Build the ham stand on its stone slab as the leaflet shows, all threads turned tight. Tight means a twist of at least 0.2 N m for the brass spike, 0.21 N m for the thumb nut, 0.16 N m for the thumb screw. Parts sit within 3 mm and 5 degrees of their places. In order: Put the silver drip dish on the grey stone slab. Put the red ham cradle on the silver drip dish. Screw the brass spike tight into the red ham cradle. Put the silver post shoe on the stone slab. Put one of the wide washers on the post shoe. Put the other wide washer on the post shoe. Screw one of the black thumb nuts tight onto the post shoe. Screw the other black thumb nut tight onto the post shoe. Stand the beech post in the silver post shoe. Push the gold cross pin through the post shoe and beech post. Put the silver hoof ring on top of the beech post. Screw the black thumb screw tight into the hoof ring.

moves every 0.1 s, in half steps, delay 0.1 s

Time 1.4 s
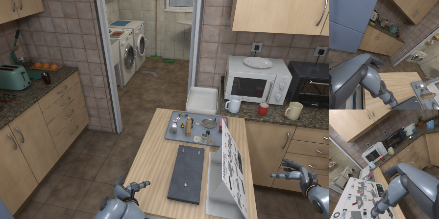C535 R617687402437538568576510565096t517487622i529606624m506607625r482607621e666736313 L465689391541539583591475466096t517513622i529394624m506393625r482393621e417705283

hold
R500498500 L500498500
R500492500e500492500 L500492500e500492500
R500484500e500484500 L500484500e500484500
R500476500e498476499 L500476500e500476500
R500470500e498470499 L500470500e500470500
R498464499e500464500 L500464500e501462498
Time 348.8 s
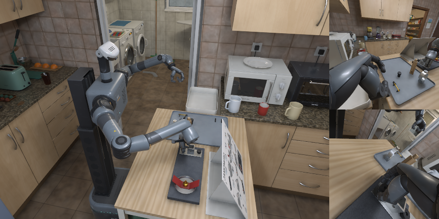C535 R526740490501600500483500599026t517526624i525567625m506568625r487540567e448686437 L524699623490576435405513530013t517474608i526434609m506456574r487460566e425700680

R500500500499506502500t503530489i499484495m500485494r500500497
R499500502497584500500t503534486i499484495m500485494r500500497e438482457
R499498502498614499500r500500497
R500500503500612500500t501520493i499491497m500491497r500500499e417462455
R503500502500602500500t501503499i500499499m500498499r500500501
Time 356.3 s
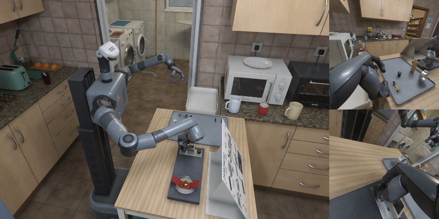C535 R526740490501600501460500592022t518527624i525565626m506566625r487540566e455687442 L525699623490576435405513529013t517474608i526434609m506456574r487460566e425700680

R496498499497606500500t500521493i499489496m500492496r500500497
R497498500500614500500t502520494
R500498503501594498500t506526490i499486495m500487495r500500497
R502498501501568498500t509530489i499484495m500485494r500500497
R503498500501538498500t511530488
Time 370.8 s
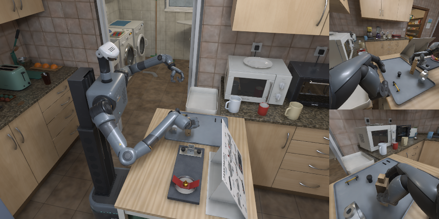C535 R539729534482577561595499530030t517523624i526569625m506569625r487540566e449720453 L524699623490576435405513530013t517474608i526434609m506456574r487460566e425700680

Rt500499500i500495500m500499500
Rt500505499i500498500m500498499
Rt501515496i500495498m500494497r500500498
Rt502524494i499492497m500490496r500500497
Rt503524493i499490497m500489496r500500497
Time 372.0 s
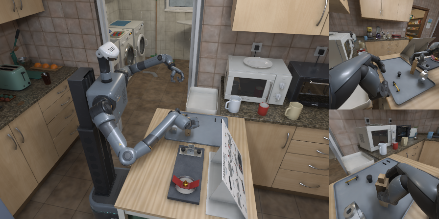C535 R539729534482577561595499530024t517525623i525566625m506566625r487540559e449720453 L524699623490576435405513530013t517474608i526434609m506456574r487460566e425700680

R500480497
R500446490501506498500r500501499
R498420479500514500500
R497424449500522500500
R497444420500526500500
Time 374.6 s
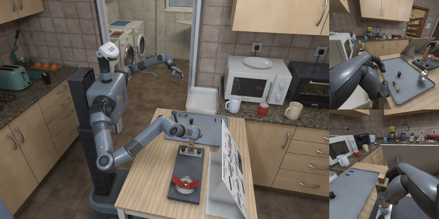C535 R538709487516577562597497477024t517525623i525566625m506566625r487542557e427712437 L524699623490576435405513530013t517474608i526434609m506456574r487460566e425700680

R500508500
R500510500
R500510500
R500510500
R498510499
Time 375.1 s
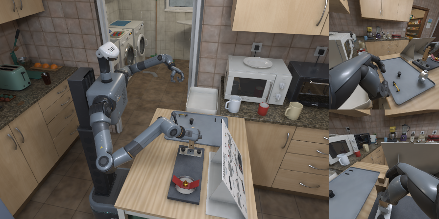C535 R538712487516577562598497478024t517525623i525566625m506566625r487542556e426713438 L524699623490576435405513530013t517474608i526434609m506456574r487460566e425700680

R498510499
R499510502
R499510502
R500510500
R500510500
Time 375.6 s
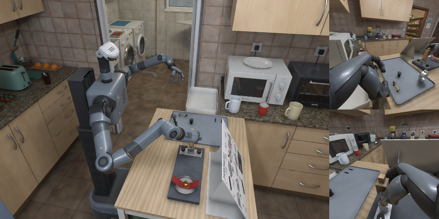C535 R538715487516577562598497478024t517525623i525566625m506566625r487542556e425714438 L524699623490576435405513530013t517474608i526434609m506456574r487460566e425700680

R500510500
R500510500
R500510500
R500510500
R498510499
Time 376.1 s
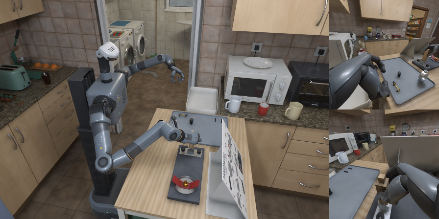C535 R538717487516577562598497478024t517525623i525566625m506566625r487542556e424715438 L524699623490576435405513530013t517474608i526434609m506456574r487460566e425700680

R498510499
R500510500
R500510500
R500510500
R500510500
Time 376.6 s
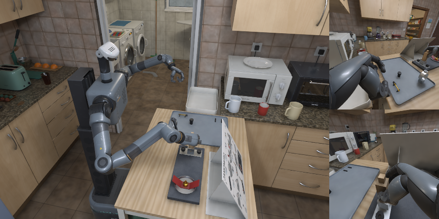C535 R538720487516577562598497478024t517525623i525566625m506566625r487542556e423716439 L524699623490576435405513530013t517474608i526434609m506456574r487460566e425700680

R500510500
R500510500
hold
R500500500
hold
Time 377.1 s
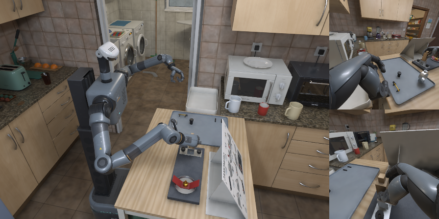C535 R538722487517577562598496478024t517525623i525566625m506566625r487542556e423717439 L524699623490576435405513530013t517474608i526434609m506456574r487460566e425700680

R500500500
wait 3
Rt501518495i499490497m500491496r500501500
Rt500507499i500496499m500496499r500501500
Rt500499500i500501500m500501500r500499500
Rt500499500r500499500
Rt500499500i500502500m500502500
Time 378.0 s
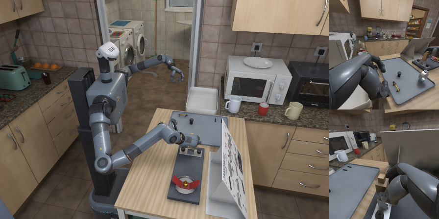C535 R538722487516577562598497478027t517523624i525568625m506567625r487542557e423717439 L524699623490576435405513530013t517474608i526434609m506456574r487460566e425700680

Rt500498500i500502500m500502500
Rt500496500i501505500m500506500r500500501
Rt500490500i501510500m500511500r500499505
Rt500492500i501510500m500510500r500499505
Rr500499505
Rr500499505
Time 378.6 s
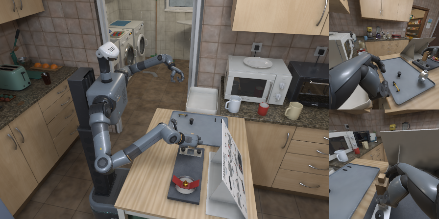C535 R538722487516577562598497478048t517514624i526579625m506579625r487541561e423717439 L524699623490576435405513530013t517474608i526434609m506456574r487460566e425700680

Rr500499505
Rr500500503
hold
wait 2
R498496499
R497472491
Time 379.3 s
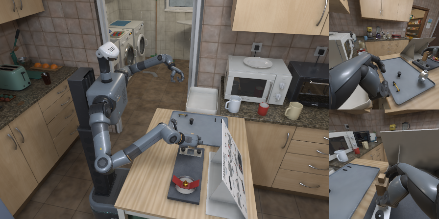C535 R538722487516577562598497478050t517513623i527580625m506580625r487540566e423717439 L524699623490576435405513530013t517474608i526434609m506456574r487460566e425700680

R494444481
R493430478
R495426479
R497426483
R498428489
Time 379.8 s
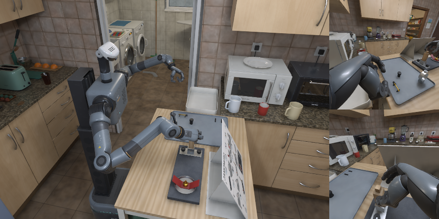C535 R536706482517577562597497478050t517513623i527580625m506580625r487540566e425712436 L524699623490576435405513530013t517474608i526434609m506456574r487460566e425700680

R499452494
hold
hold
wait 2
R500500500
Rt500498501i500503501m500497498
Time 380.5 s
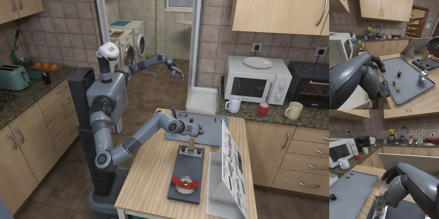C535 R536698481516577562598497478050t517513623i527580625m506580625r487540566e427707435 L524699623490576435405513530013t517474608i526434609m506456574r487460566e425700680

Rt500490501i501511501m500483490
Rt500481500i501516501m500469473
Rt500478498i502520498m500470458
Rt500484497m500483464
Ri501507498
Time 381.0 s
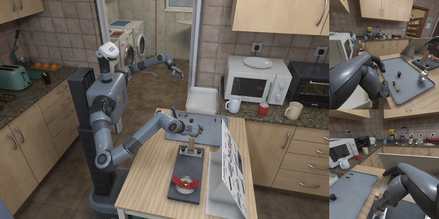C535 R536698481516577562598497478065t516492623i529601625m506546588r487540566e427707435 L524699623490576435405513530013t517474608i526434609m506456574r487460566e425700680

Rm500499492
hold
hold
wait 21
R505514542497486500500t500511502i499492501
R510526587494470501500t500517502i498486501
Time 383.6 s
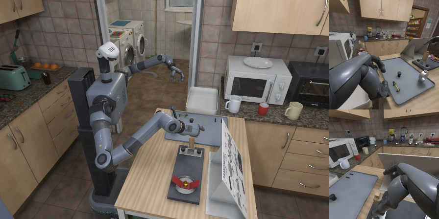C535 R536698481516577562598497478070t516487622i529605624m506544575r487540566e427707435 L524699623490576435405513530013t517474608i526434609m506456574r487460566e425700680

R513532607493464500500t500517501i498486500
R512532606493464500500t500512500i499488500
R510532605493464500500t500512500i499488500
R510532602493464500500t500514500i499487500
R511532603493464500500t500514500i499488500
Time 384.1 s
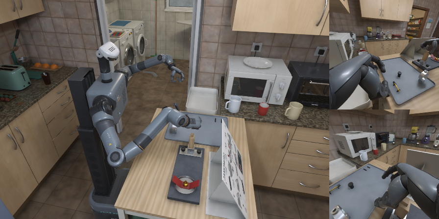C535 R539706507497581558600497509038t517509624i527584625m506544575r487540566e442709441 L524699623490576435405513530013t517474608i526434609m506456574r487460566e425700680

R512530606493464500500i499488500
R512532606493464500500t500506500i499495500
R510532605493464500500t501500500i499495500
R510532605492464501500t500502500
R510532605492464501500t500502499i499496499
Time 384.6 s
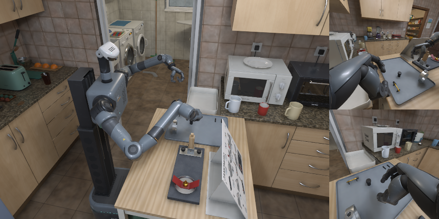C535 R542716535478585548590500543017t517523624i526570625m506544575r487540566e460710455 L524699623490576435405513530013t517474608i526434609m506456574r487460566e425700680

R510532605493466500500t501514497i499487496m500500498r500500498
R510532605493466500500t500501500i500499500m500501500r500500501
R509534606493464500500t501507499i500494499m500500499r500500499
R510534605493464500500t499495501i500507502m500500501r500500501
R510536605493466500500
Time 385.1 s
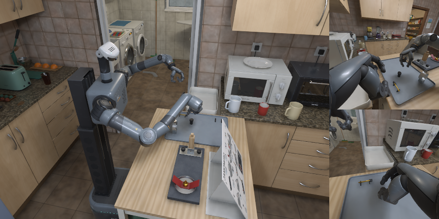C535 R544725563463587531571505570007t517529623i525562624m506544574r487540566e476705478 L524699623490576435405513530013t517474608i526434609m506456574r487460566e425700680

R509536599494468498500
R507538573496476499500
R504538544496486499500
R499534519498494499500
R497526505
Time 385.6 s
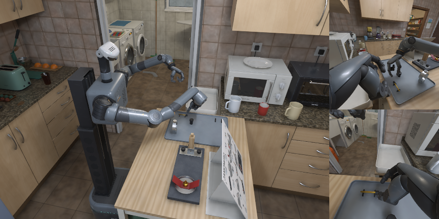C535 R546735585456588515550511586013t517526623i525567625m506544575r487540566e482696507 L524699623490575435405513530013t517474608i526434609m506456574r487460566e425700680

R497520498
R498512499
R499506502
R499504502
hold
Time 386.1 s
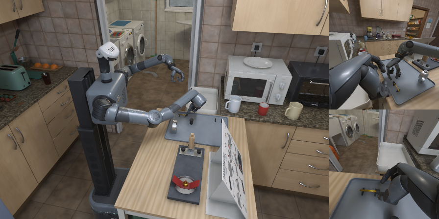C535 R546740586456589515550510586013t517526623i525567625m506544575r487540566e482698508 L524699623490576435405513530013t517474608i526434609m506456574r487460566e425700680

hold
hold
R496512499
R493524500
R491530499
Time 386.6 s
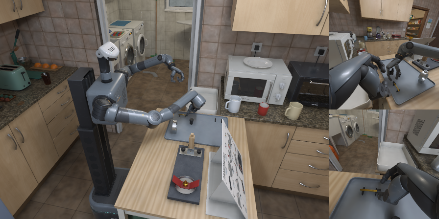C535 R545742586456589515550510586013t517526623i525567625m506544575r487540566e481699507 L524699623490576435405513530013t517474608i526434609m506456574r487460566e425700680

R491528499
R493524500
R496516502
hold
R500504500
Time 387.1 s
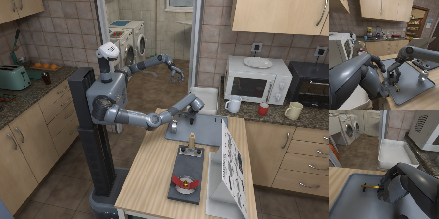C535 R543748586456589515550510586013t517526623i525567625m506544575r487540566e480703507 L524699623490576435405513530013t517474608i526434609m506456574r487460566e425700680

Rt500502500i500498500
R498500499t500504500i499495500
hold
Rt500504500i499495500
Ri499495500
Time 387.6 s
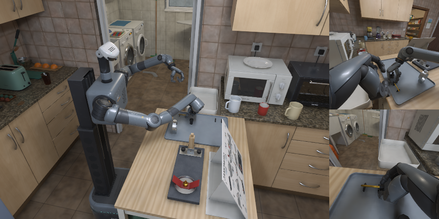C535 R543748586456589515550510586007t517529623i525563625m506544575r487540566e480703507 L524699623490576435405513530013t517474608i526434609m506456574r487460566e425700680

Rt500503500i499495500
Rt500503501i499495500
Rt500504501i499494500
Rt501502500i500496499
Rt501507497i499491496m500500498r500500499
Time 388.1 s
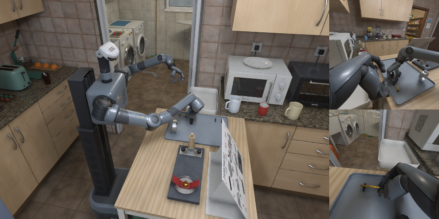C535 R543748586456589515550510586002t516532624i524558626m506544575r487540566e480703507 L524699623490576435405513530013t517474608i526434609m506456574r487460566e425700680

Rt502514495i499486493m500500497r500500497
Rt502511496i499488495m500500497
Rt502507498i500493497m500500497r500500497
Rm500500497r500500497
Rm500500497r500500497
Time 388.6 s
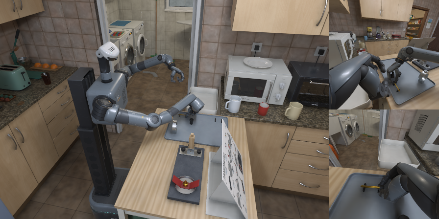C535 R543748586456589515550510586001t516533623i524557625m506544571r487540563e480703507 L524699623490576435405513530013t517474608i526434609m506456574r487460566e425700680

Rm500500497r500500497
hold
R500498500m500500497r500501497
R500490500
R496478499m500500497
R480448501500504500500m500501498r500501499e503498461
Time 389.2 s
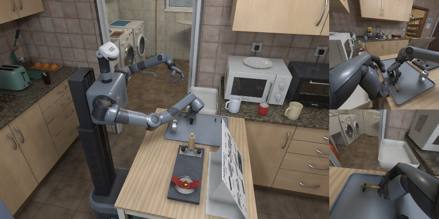C535 R543748586456589515550510586001t516533623i524557624m506544566r487541558e480703507 L524699623490576435405513530013t517474608i526434609m506456574r487460566e425700680

R461422504500510500500e502502441
R444410503500514500500t502508498i499492497r500501499e498504436
R436412497500516500500t502510497i499490496
R436422477500522500500t502511497i499488496
R441432452500526503500t503513496i499487495
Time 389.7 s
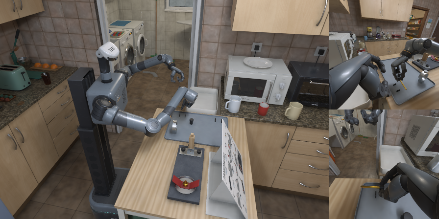C535 R532728587459589519558510581001t516533623i524556624m506545564r486542557e480704492 L524699623490576435405513530013t517474608i526434609m506456574r487460566e425701680

R454452422500530503500t504515495i499485494
R471470402502532501500t504517494i499484493
R481486391502534501500
R486496390500532503500
R489500390499530502500
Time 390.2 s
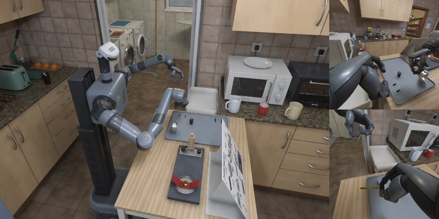C535 R522717566466589531579509561000t515534623i524556624m506545564r486543556e470709468 L524699623490575435405513530013t517474608i526434609m506456574r487460566e425701680

R492500389499530502500
R492500389499532502500
R490500388499532502500
R490500388499530502500
R492502389499530502500
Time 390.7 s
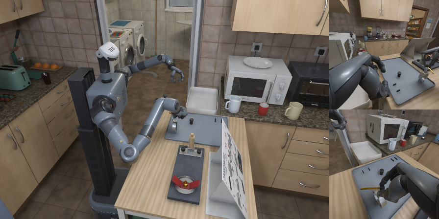C535 R518717537476589540593509535000t515534623i524556624m506545564r486543556e451711448 L524699623490575435405513530013t517474608i526434609m506456574r487460566e425701680

R493502388500532500500
R492500389500532500500
R490500391499532502500
R490502391499532502500
R492502389500530500500t506515495i499483493
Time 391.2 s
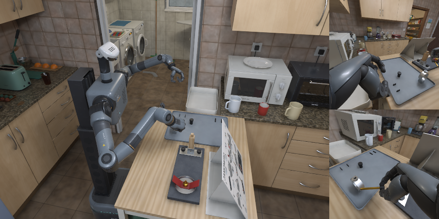C535 R516717507489588545599510506000t515534623i524556624m506545564r486543556e428708435 L524699623490575435405513530013t517474608i526434609m506456574r487460566e425701680

R492502389500532500500
R496506390499534502500
R503512395499534502500
R521526403499534502500
R539542415500532500500
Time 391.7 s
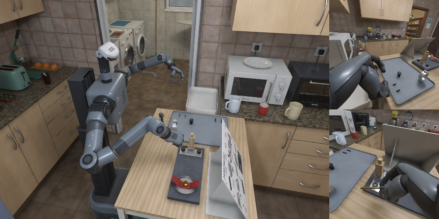C535 R515718478503588547596510476000t516534623i524556625m506545564r486543556e409706432 L524699623490575435405513530013t517474608i526434609m506456574r487460566e425701680

R558558441500528500500
R570566463498526499500
R563556483497518500500
R545542495498512499500
R523530499
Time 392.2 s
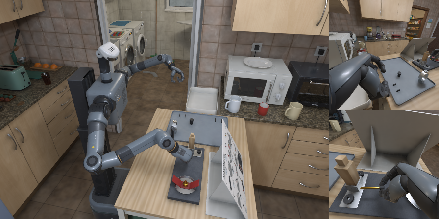C535 R529732463513588545588510453000t516534623i524556625m506545564r486543556e414710434 L524699623490576435405513530013t517474608i526434609m506456574r487460566e425701680

R507526500500502500500
R500522500t505511497i499489495
R500516500t505506498i499493497m500500499
R500512500
R499508502
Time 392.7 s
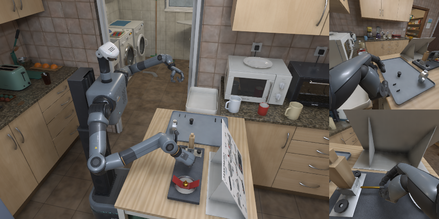C535 R532738463515588545586510451001t517533623i524556625m506545563r486543556e416713436 L524699623490576435405513530013t517474608i526434609m506456574r487460566e425701680

Rt502508498
hold
hold
R502500501500498500500
R502500504500494500500
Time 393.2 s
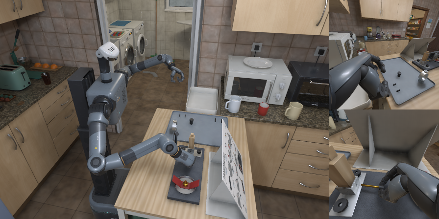C535 R532739463515588544586510451002t518532623i524556625m506545563r486543556e415714436 L524699623490576435405513530013t517474608i526434609m506456574r487460566e425701680

R501498506500492500500
R501498506498492499500
hold
hold
hold
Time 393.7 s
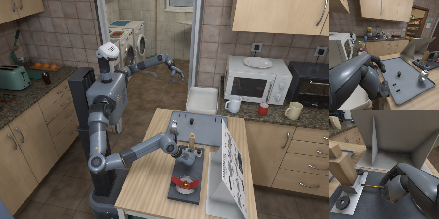C535 R533739464513589545589510456002t518532623i524556625m506545563r486543556e416713436 L524699623490576435405513530013t517474608i526434609m506456574r487460566e425701680

R500498500503498500500
R502498501503496500500
R500498503t501508498i500493498
R501500506500498500500
R501500506
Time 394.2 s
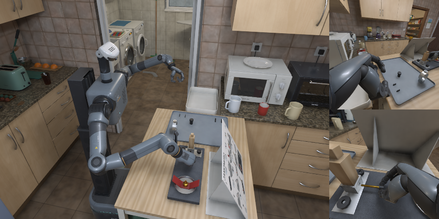C535 R533739465512588546590510457002t517533623i524557625m506545563r486543556e416713436 L524699623490576435405513530013t517474608i526434609m506456574r487460566e425701680

R503498507
R501498508
R502500511
R501500513
R500500500t502509498i499491497m500500501
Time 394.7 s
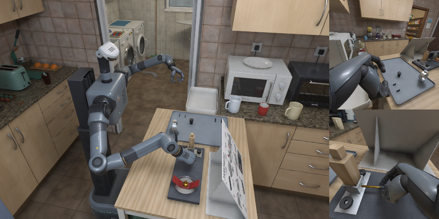C535 R533739466512588546590510458001t516533623i524557625m506545563r486543556e417714436 L524699622490576435405513530013t517474608i526434609m506456574r487460566e425701680

Rt503510497i499489495
hold
Rt503511497i499488495
Ri499488496
hold
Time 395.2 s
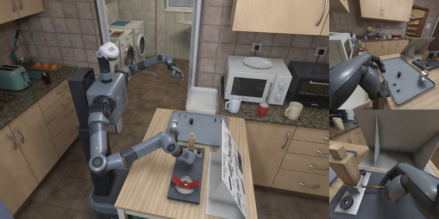C535 R533739466512588546590510458001t516534623i524556624m506545564r486543556e417714436 L524699623490576435405513530013t517474608i526434609m506456574r487460566e425701680

Rt503510497i499489496
R498498499t503508498i499492497m500500499
R497498493
R497500491
hold
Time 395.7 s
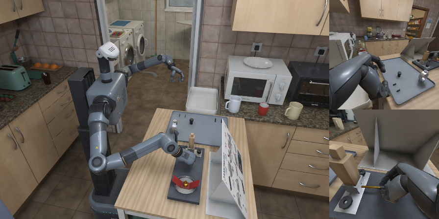C535 R533739465512588546590510458001t516533623i524556625m506545563r486543556e417713436 L524699623490576435405513530013t517474608i526434609m506456574r487460566e425701680

hold
hold
R500500500502502501500
R500502500506510499500
R500506500508516499500
R500506503507510500500
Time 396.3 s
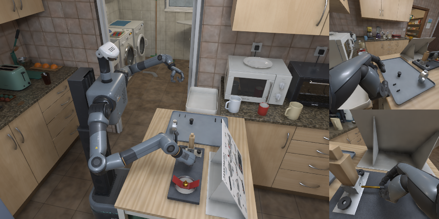C535 R533739465513587547589510455001t516533623i524556625m506545563r486543556e416714436 L524699623490576435405513530013t517474608i526434609m506456574r487460566e425701680

R501502506503504500500
R501500508
R501500508
R501498508
R500498510
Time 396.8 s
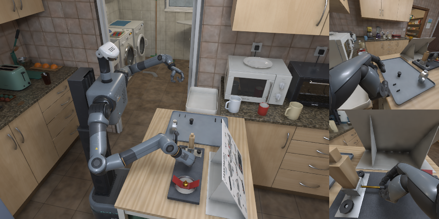C535 R533740466516586549586511451001t516533623i524556625m506545563r486543556e416716437 L524699623490576435405513530013t517474608i526434609m506456574r487460566e425701680

R502500511
R503500509
R503500509
R502500511
R502500511
